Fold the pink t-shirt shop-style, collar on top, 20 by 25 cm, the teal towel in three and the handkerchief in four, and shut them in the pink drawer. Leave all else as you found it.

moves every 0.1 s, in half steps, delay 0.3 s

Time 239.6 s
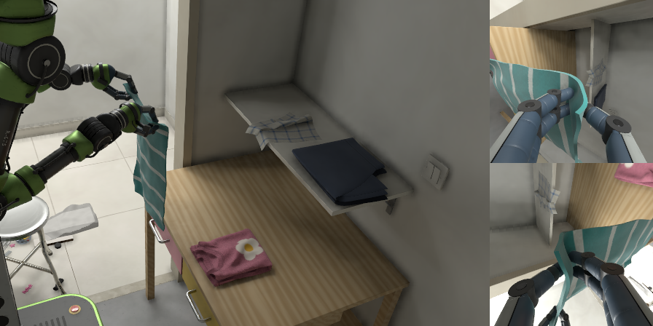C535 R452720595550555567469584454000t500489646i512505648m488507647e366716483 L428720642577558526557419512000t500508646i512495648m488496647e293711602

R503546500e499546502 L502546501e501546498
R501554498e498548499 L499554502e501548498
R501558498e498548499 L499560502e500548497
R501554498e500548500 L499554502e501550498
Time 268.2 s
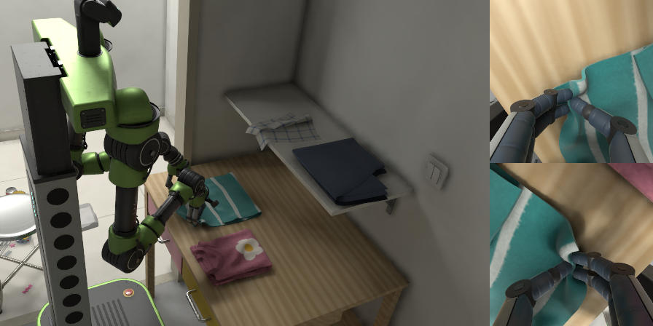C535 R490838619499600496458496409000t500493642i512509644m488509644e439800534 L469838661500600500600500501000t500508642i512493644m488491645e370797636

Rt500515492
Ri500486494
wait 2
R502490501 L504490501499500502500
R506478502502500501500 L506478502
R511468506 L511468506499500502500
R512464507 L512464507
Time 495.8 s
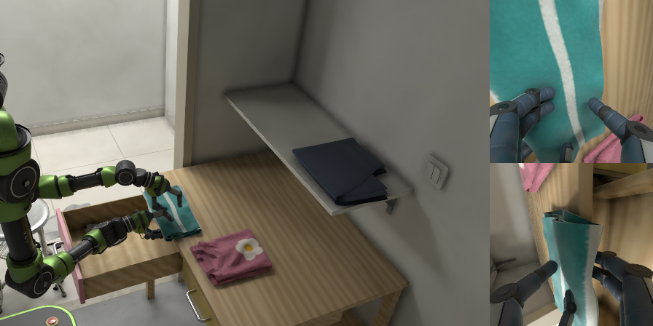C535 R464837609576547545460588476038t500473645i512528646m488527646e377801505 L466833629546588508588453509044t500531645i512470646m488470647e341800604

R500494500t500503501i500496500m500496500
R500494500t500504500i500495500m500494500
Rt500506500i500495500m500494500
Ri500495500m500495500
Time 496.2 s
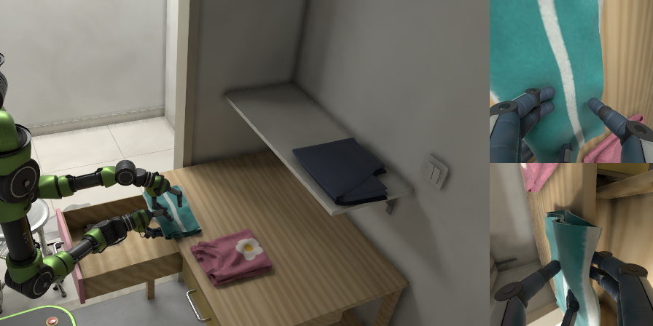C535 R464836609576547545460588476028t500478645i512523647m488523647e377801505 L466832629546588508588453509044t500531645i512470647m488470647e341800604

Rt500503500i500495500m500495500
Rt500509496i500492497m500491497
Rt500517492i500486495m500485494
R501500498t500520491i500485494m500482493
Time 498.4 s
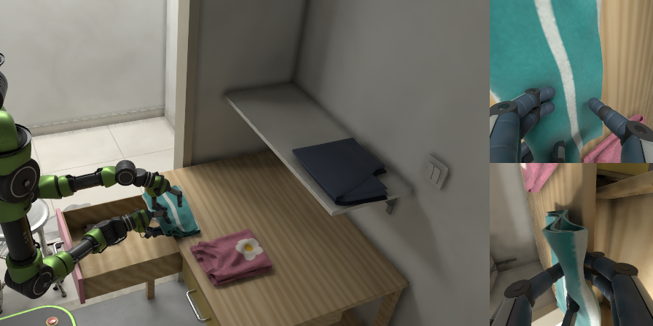C535 R463836608576547545460588475007t500490643i512514646m488515646e377801504 L466833629546588508588453509044t500531645i512470647m488470646e340800604

R488500493501500498500 L492502497
R489498494 L492502497501502498500
R491498496 L493500500
R494498495 L493496500502500497500m500496501
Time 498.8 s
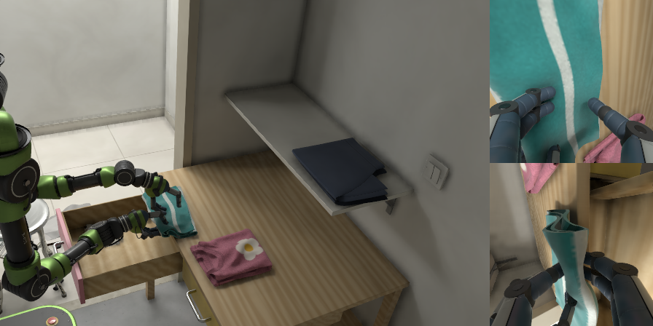C535 R461836607576547545459588476007t500490643i512514646m488515646e376801502 L465833628546588507588453510044t500531645i512471647m488470646e340800603

R495498496 L492488501502500494500
L490482500502498491500t500501500i500496500
R497496498 L489476501503498490500m500497501
R497498498 L489472501503498487500i500499500
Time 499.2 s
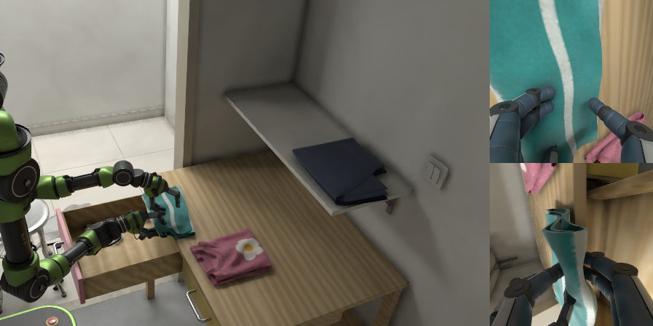C535 R459836606576547545460588476007t500490643i512514646m488515646e376801501 L464832628547588508588452509044t500531645i512470647m488469646e338800603

R497498498 L489472501503498487500i500502500m500501500
R498500496 L487478500503498487500i500501500m500502499
R496498495 L487486500503498490500i500501500m500503499
L486492502503498490500t500501500m500501499
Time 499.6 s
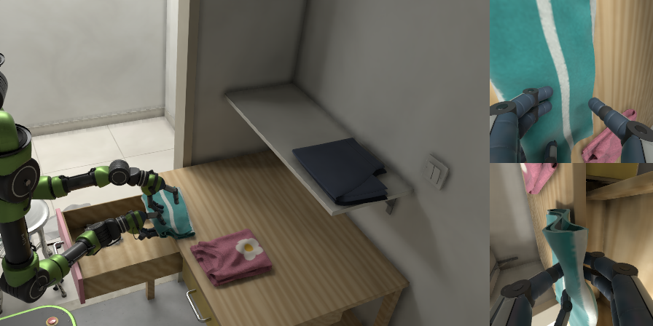C535 R459836606576547545460588476007t500490643i512514646m488514646e375801501 L462828628552585509584447509048t500532645i512467647m488466648e335801602

R496498495 L482494501502498491500
R496500495 L478496503502496491500t500502500i500499500
R496500492 L473496502501496488500t500501500
R496500492 L472498501503496487500t500501500m500499500
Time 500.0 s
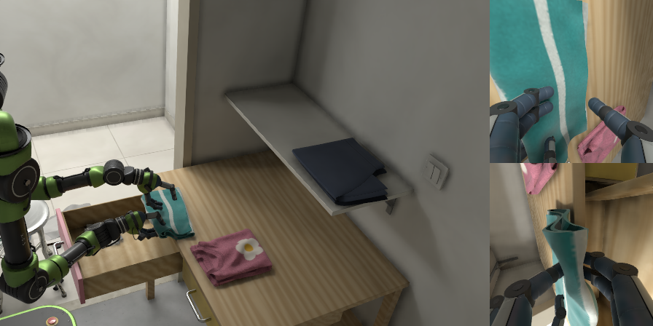C535 R459836605576547545460589476007t500490643i512514646m488514646e375801500 L460825629558581511580441509047t500532645i512468647m488468647e330801601

R496498492 L469498501503496487500t500501500
R496498492 L466498502503496487500t500502500i500498499m500498500
R496498492 L463498502503496487500
R496498492 L462498501504494488500t500502500i500498500
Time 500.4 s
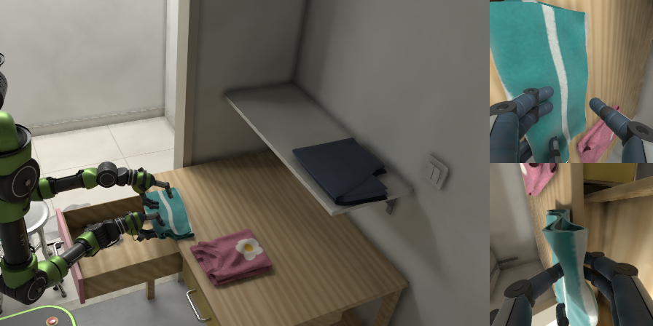C535 R458836604576547545460588476007t500490643i512514646m488514646e375801499 L456825629563577513576436511048t500533645i512468647m488468646e324801600

L464498500503494490500
R496498495 L464498500501496488500m500498500
R496500495 L466498502501496488500i500499500
R496500495 L466500502503496490500t500501500i500499500
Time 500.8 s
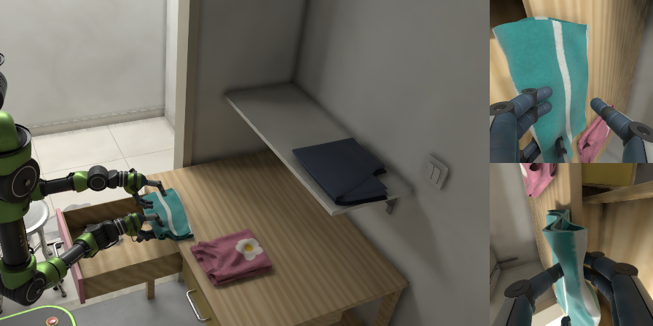C535 R458836603576547545460588476007t500490643i512514646m488514646e374801498 L450825630568571517570430511052t500535645i512466646m488466646e316801598

L469500501503496490500
L472500501503496490500t500502500i500499500m500499500
L474500501503498490500i500499500
L476502502503496492500t500502500i500498500m500498500
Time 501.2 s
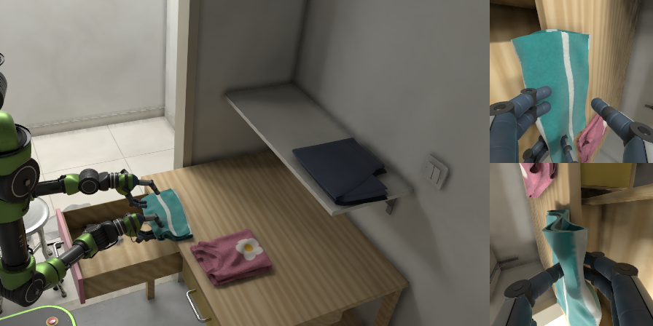C535 R457836602576547545460588476007t500490643i512514646m488514646e374801497 L444824630573566519565425512054t500536645i512465647m488465646e308800596

L478506503502496494500
L479510501502496494500
L479514501501496496500i500499500
L480516500501496496500t500501500i500499500m500499500
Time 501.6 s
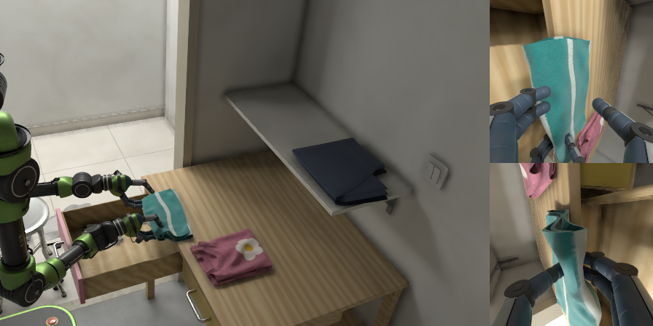C535 R457836602576547545460588476007t500490643i512514646m488514646e374801497 L439825631576561522560421512056t500538645i512464647m488464646e303799595

L480518500501496496500
L483520499t500502500i500498500m500498500
L487518500502498497500
L489518501502498497500
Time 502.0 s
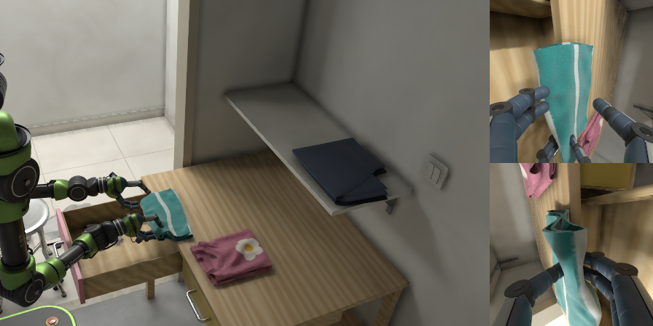C535 R457836602576547545460588476007t500490643i512514646m488514646e374801497 L436827631577559524557419513058t500538645i512463647m488463646e300798594

L492518501
L496516502t500501500i500499500m500499500
L499514502500498497500
L499514502
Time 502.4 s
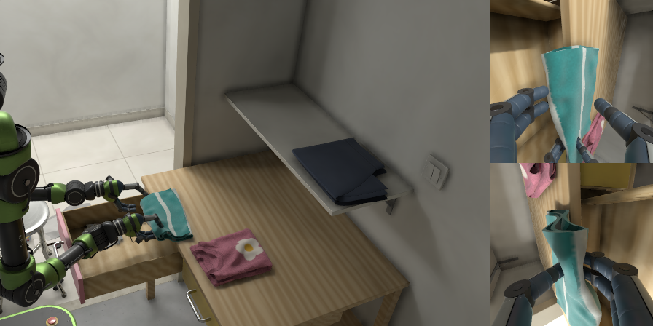C535 R457836602576547545460588476007t500490643i512514646m488514646e374801497 L433830631578557526555418513062t500540645i512461647m488461646e298797593

L500514500
L502516501500498500500t500501500i500499500m500498500
L503516502
L505514504
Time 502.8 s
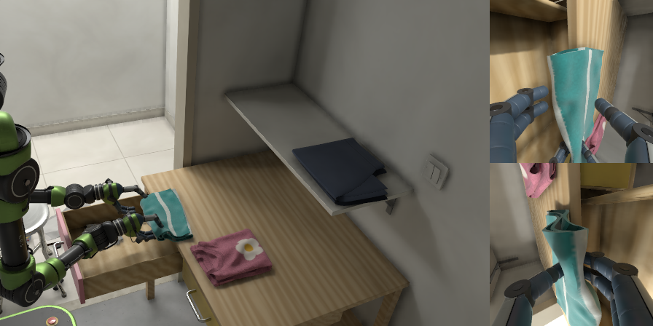C535 R457836602576547545460588476007t500490643i512514646m488514646e374801497 L433833632579556527554417514063t500541645i512461647m488461646e298797593

L505516504i500499500
L506514505
L503510502
hold
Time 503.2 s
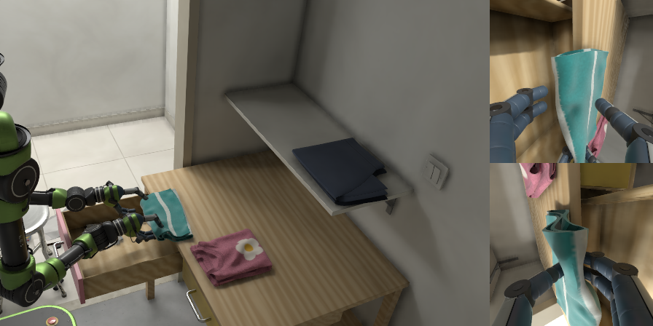C535 R457836602576547545460588476007t500490643i512514646m488514646e374801497 L434837632578556527554417514064t500541645i512460646m488459646e300798594

hold
hold
L506504499t500504500i500496500m500497500
L512508501m500496500
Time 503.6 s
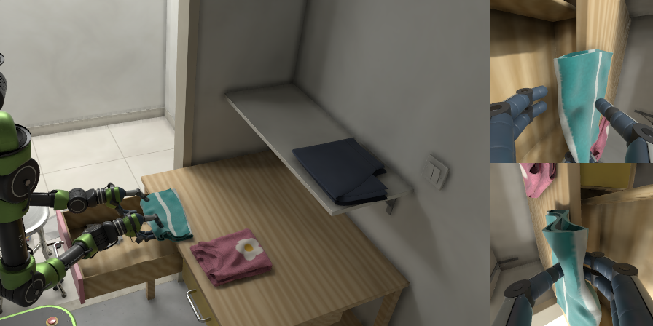C535 R457836602576547545460588476007t500490643i512514646m488514646e374801497 L434839633578556527554417514065t500541645i512460646m488459646e301798594

L516512502501498498500t500506500i500494500m500495500
L515512504t500503500i500497500
L515510504t500504500i500496500m500496500
L515508504t500503500i500497500m500496500
L516504505501500498500i500497500
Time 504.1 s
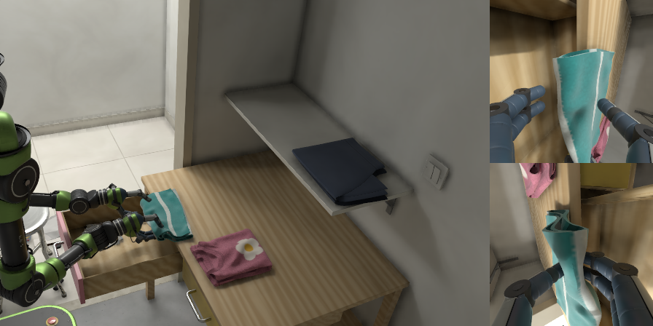C535 R457836602576547545460588476007t500490643i512514646m488514646e374801497 L436840633578556528554417514072t500545645i512456647m488456646e303799595

L515504504
L516500505501500498500
L516500505
L517498508501498498500
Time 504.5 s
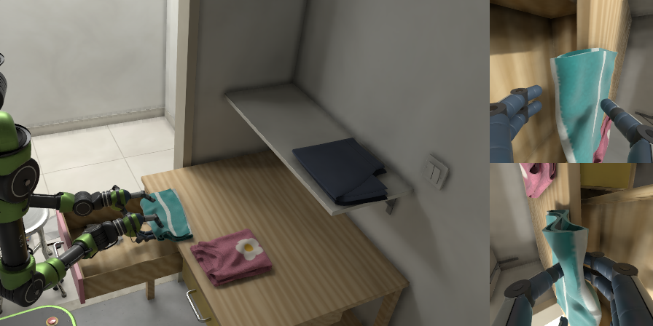C535 R457836602576547545460588476007t500490643i512514646m488514646e374801497 L439842634579555528553417514080t500549645i512452647m488452646e307799596

L518498509
L520498507500498497500
L520498507
L518498506
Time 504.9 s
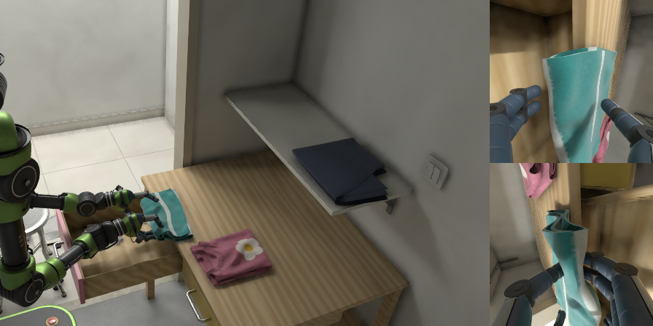C535 R457836602576547545460588476007t500490643i512514646m488514646e374801497 L443842636579554529553416514081t500549645i512451647m488451646e310800596

L517496508501500498500m500500501
L515496507
L512494507t500499500m500501500
L512490504t500495500i500503500m500504500
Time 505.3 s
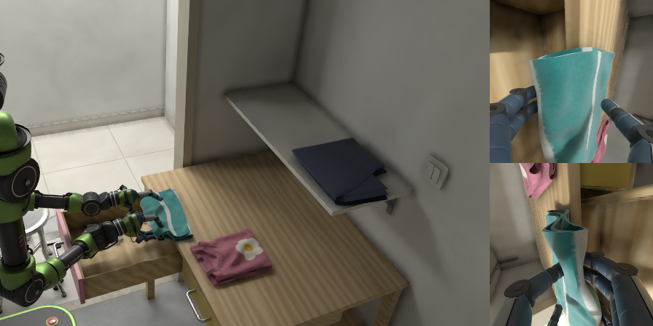C535 R457836602576547545460588476007t500490643i512514646m488514646e374801497 L446842637579553529551416515081t500549645i512451647m488451646e314801597

L509488504501500498500t500496500m500503500
L508486503t500499500i500501500m500501500
L506484502500500497500t500493500i500506500m500506500
L502486501t500496500i500503500m500503500
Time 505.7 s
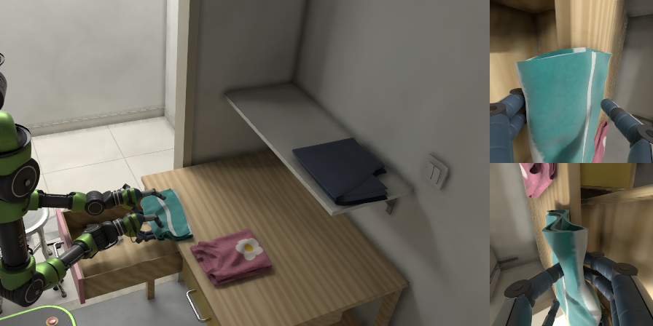C535 R457836602576547545460588476007t500490643i512514646m488514646e374801497 L449841639579553530551415514079t500548645i512452647m488452647e316801598

L498488499t500495500i500505500m500505500
L496492499t500497500i500505500m500505500
L495494496t500495500i500505500
L494494498i500505500m500505500
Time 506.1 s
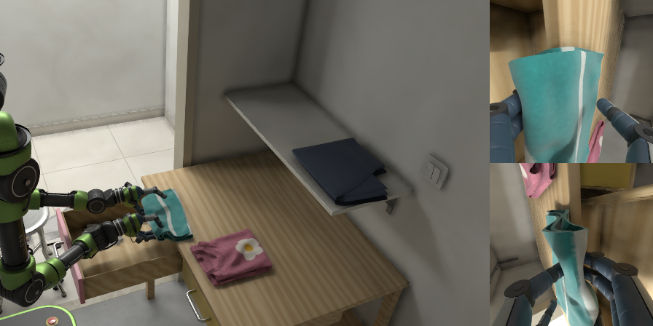C535 R457836602576547545460588476007t500490643i512514646m488514646e374801497 L451839639580552530550415514069t500542645i512456647m488457647e317801598

Lt500495500i500505500m500505500
L496494499i500505500m500505500
Lt500495500i500505500m500505500
L495496496i500505500m500505500
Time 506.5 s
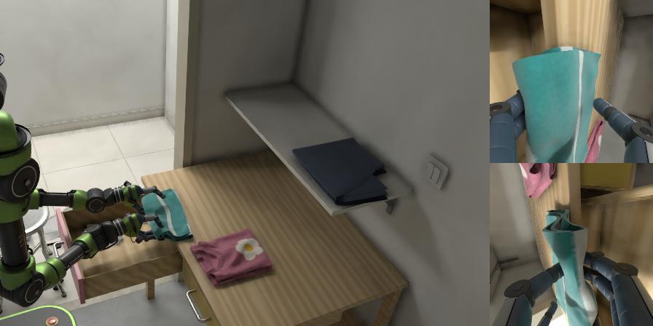C535 R457836602576547545460588476007t500490643i512514646m488514646e374801497 L450838639580552530550415514060t500538645i512461647m488461647e316801598

L494496498t500495500i500505500m500505500
L492496497t500496500i500505500m500505500
L492496497t500495500i500505500m500505500
L491496496t500495500i500505500m500505500
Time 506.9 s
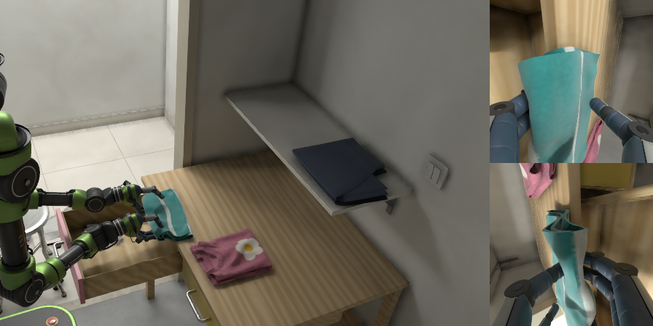C535 R457836602576547545460588476007t500490643i512514646m488514646e374801497 L449837639580552530550415514049t500533645i512466647m488467647e315801598

L491496496t500495500i500505500m500505500
L491496496t500495500i500505500m500505500
L491496496t500496500i500505500m500506500
L491498496500500503500t500496500i500505500m500506500
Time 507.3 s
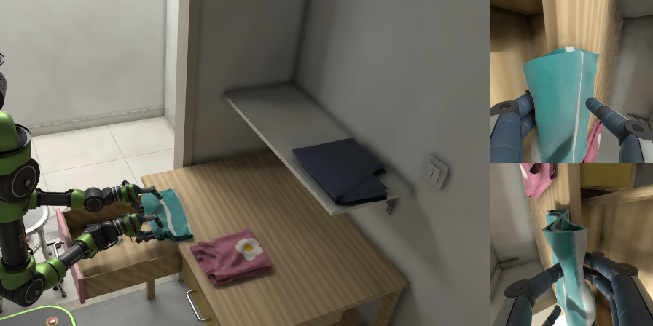C535 R457836602576547545460588476007t500490643i512514646m488514646e374801497 L448837638580552530550415514038t500527645i512472647m488472647e314801597

L492498497t500496500i500505500m500506500
L492498497t500496500i500505500m500505500
L492498497t500496500i500505500m500506500
L492500497t500495500i500506500
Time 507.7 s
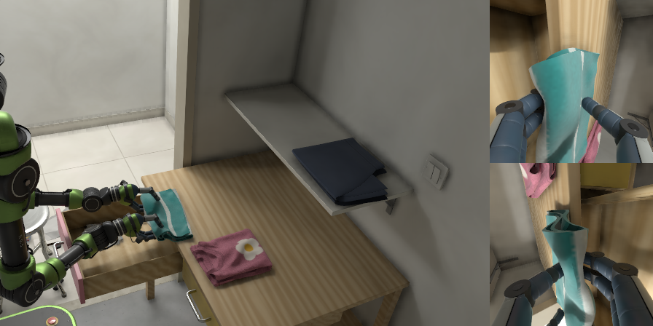C535 R457836602576547545460589476007t500490643i512514646m488514646e374801497 L447836638580552530550415514027t500522645i512477647m488478647e313800597

L492500497t500495500i500506499m500506499
Lt500495500i500506500m500506499
L494498498499502502500t500495500i500506500m500507499
L494500498t500495500
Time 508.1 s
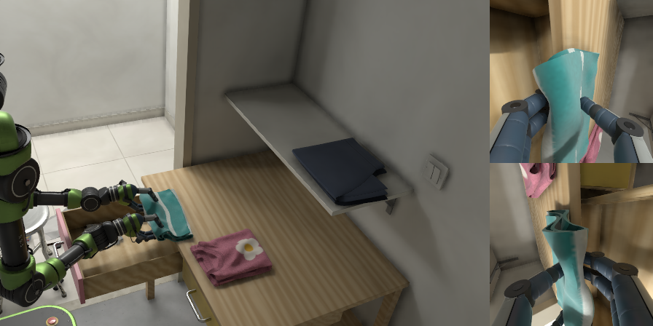C535 R457836602576547545460588476007t500490643i512514646m488514646e374801497 L446836637580553530551415514018t500518645i512483647m488484647e311800597

L494500498t500494499i500507499m500507499
Lt500499499i500507499m500508499
Li500508499
Li500508499m500503498
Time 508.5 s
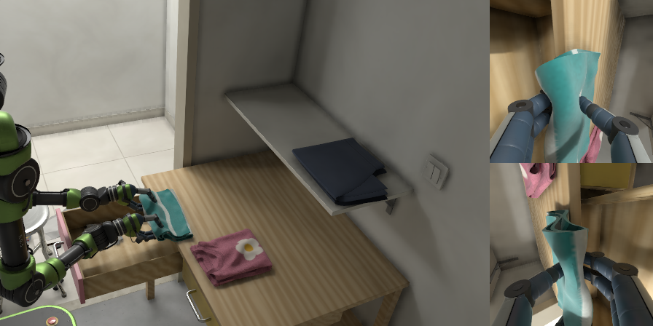C535 R457836602576547545460588476007t500490643i512514646m488514646e374801497 L445837637579554529552416514011t500515646i512487648m488487648e311800596

Li500508499
Lt500497499i500509498
Lt500491497i500508496m500509497
Lt500482492i500514492m500516494
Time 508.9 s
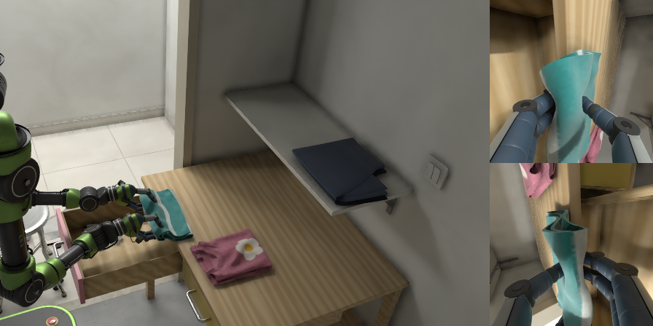C535 R457836602576547545460588476007t500490643i512514646m488514646e374801497 L444837637579554529552416514010t500517647i512491648m488489648e310800596

Lt500474487i500520489m500522491
Lt500474487i500521489m500521490
hold
hold
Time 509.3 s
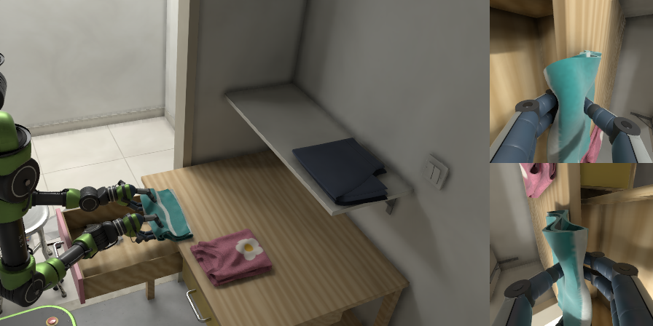C535 R457836602576547545460588476007t500490643i512514646m488514646e374801497 L444837637579554529552416514006t500516646i512493647m488491647e310800596

R495498496 L492498497
R491496496 L489496494
R486496495499498502500 L485496493501500498500
R486496495 L483496492
R485496496 L480496493
R484496495500498500500 L480496493
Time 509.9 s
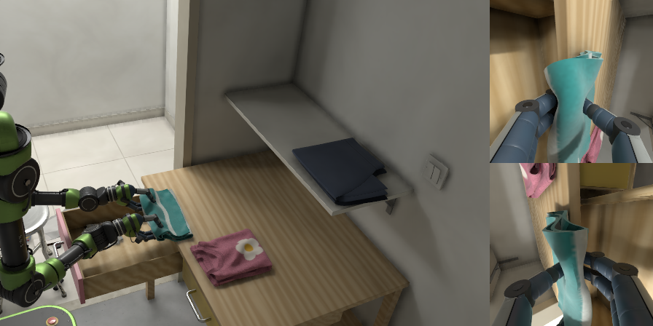C535 R457836602576547545460588476007t500490643i512514646m488514646e374801497 L444837637579554529552416514005t500515645i512494647m488492647e310800596

R482498494 L479496491
R482498494499498502500 L479496491
R482496494499498502500 L477496490501500498500
R482496494499496502500 L477496490
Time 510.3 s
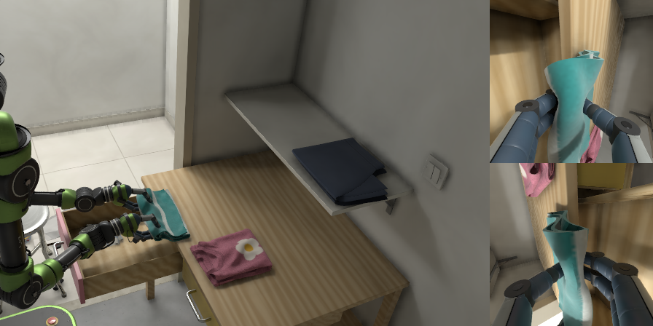C535 R454835601575547546459588475007t500490643i512514646m488514646e373801495 L441836636580553529551415514005t500515645i512494647m488492647e306799595

R480498493 L474498491
R479498494500496500500 L474498491
R478498493499498502500 L473498492
R478498493499498502500 L472500491
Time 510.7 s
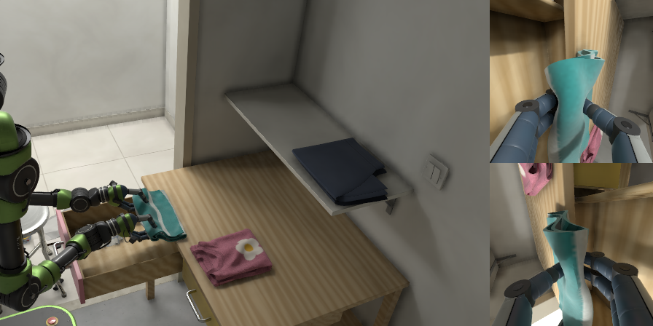C535 R451835600574548547459587474007t500490643i512514646m488514646e372801492 L437836634580553529551415514005t500515645i512494647m488492647e303798594

R475500493499498502500 L470500490
R473500492499496502500 L470498490
R473500492499496502500 L470500490
R476500492498496503500 L472500491
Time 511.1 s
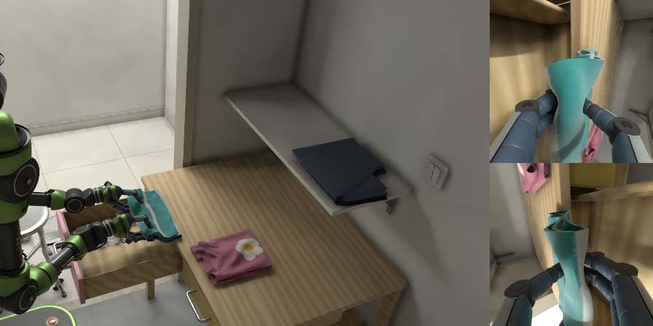C535 R447835599573549547459587473007t500490643i512514646m488514646e371800489 L432836633580553529551415514005t500515645i512494647m488492647e298797593

R478500493 L472500491
R479500494499498502500 L475498493500500500500
R481500495499498502500 L478500493
R482500497499496502500 L481502495499500502500
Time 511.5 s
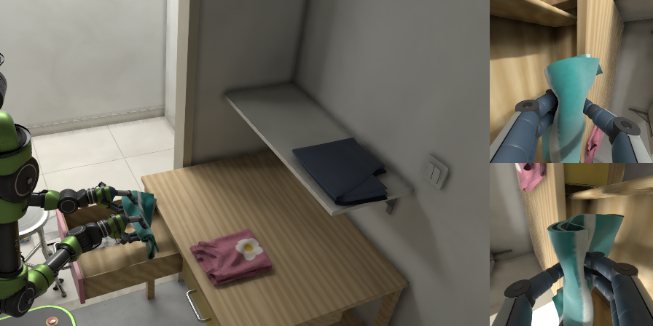C535 R443835598571551549458586471007t500490643i512514646m488514646e371800486 L427836631580553529551415514005t500515645i512494647m488492647e293796592

R487500497498496503500 L485502496
R491502498498498503500 L487502497500500503500
R493506500498500503500 L488506499
R493510500498500503500 L491510498500500503500
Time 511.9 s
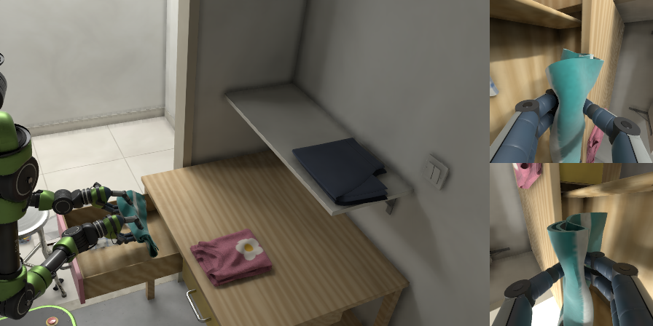C535 R439835597570552549457585470007t500490643i512514646m488514646e371799484 L423836630580553529551415514005t500515645i512494647m488492647e290794591

R493512500498500503500 L493512500
R494514501498500503500 L493514500500500503500
R496516499498500503500 L493516500499500504500
R497516500 L496516499
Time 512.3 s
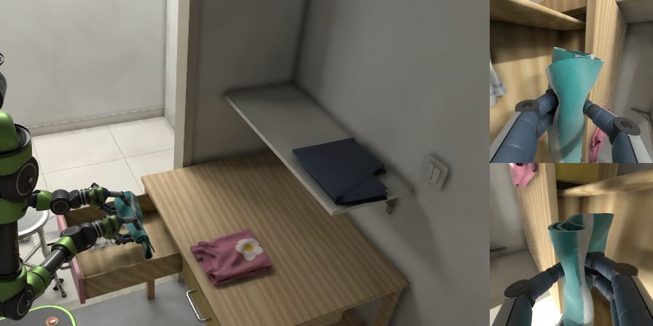C535 R438836597568554549456584469007t500490643i512514646m488514646e371799483 L420837630579554529553416514005t500515645i512494647m488492647e288793591

R497516500498500503500 L497516500498500503500
R497514500 L498512499
L498508499
hold
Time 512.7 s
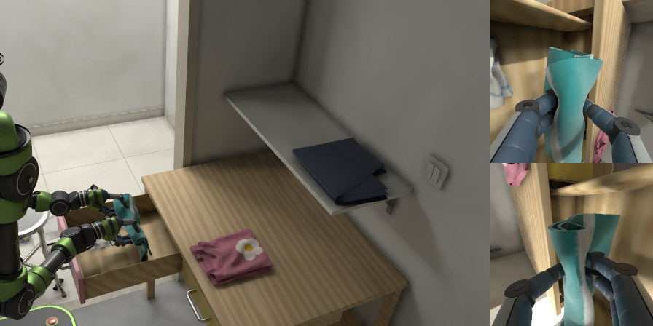C535 R437839597567556548454583468007t500490643i512514646m488514646e372799484 L419840630577556529555417515005t500515645i512494647m488492647e288793591

R500500500
hold
hold
hold
